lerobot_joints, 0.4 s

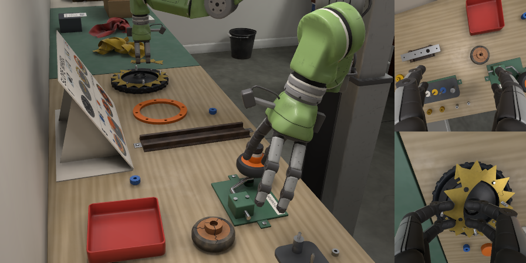R joints 38 7 29 61 140 120 19, 439 -474 892, 0 1 -100, 13 99 1, 16, tips 18 -17 131, 18 15 131, -18 16 131, -18 -17 131. L joints 55 12 12 101 136 149 147, 399 527 1030, 32 -1 -95, -26 -96 -8, 126, tips 18 74 147, 18 -74 147, -18 -74 147, -18 74 147. Torso joints 842. Base. Camera 677 1061 1438, -25 -84 -48, -96 28 1
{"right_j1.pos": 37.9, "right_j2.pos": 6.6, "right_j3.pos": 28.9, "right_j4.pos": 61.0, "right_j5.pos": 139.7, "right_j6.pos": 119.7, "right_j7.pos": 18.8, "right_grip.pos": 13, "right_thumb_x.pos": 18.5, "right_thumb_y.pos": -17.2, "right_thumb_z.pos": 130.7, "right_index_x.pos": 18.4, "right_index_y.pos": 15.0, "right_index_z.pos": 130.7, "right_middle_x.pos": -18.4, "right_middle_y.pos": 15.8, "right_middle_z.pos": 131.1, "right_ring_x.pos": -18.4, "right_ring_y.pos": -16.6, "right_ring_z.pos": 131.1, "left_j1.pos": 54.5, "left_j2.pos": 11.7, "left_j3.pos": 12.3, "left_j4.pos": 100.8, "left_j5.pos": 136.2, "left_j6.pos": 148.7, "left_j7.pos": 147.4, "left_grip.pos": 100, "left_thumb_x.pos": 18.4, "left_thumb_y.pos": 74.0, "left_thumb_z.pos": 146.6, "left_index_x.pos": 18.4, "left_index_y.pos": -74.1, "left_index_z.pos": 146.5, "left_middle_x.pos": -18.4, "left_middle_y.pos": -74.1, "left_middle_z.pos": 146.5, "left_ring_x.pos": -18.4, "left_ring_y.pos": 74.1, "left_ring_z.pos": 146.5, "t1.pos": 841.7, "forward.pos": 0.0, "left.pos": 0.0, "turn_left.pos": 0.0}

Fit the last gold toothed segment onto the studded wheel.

{"right_j1.pos": 41.8, "right_j2.pos": 16.1, "right_j3.pos": 22.1, "right_j4.pos": 53.3, "right_j5.pos": 143.7, "right_j6.pos": 111.6, "right_j7.pos": 23.0, "right_grip.pos": 1, "right_thumb_x.pos": 18.5, "right_thumb_y.pos": -11.2, "right_thumb_z.pos": 127.6, "right_index_x.pos": 18.4, "right_index_y.pos": 4.5, "right_index_z.pos": 125.3, "right_middle_x.pos": -18.4, "right_middle_y.pos": 5.3, "right_middle_z.pos": 125.2, "right_ring_x.pos": -18.4, "right_ring_y.pos": -4.6, "right_ring_z.pos": 125.1, "left_j1.pos": 54.6, "left_j2.pos": 11.7, "left_j3.pos": 12.3, "left_j4.pos": 100.8, "left_j5.pos": 136.2, "left_j6.pos": 148.6, "left_j7.pos": 147.3, "left_grip.pos": 100, "left_thumb_x.pos": 18.4, "left_thumb_y.pos": 74.0, "left_thumb_z.pos": 146.6, "left_index_x.pos": 18.4, "left_index_y.pos": -74.1, "left_index_z.pos": 146.5, "left_middle_x.pos": -18.4, "left_middle_y.pos": -74.1, "left_middle_z.pos": 146.5, "left_ring_x.pos": -18.4, "left_ring_y.pos": 74.1, "left_ring_z.pos": 146.5, "t1.pos": 841.7, "forward.pos": 0.1, "left.pos": 0.0, "turn_left.pos": 0.0}
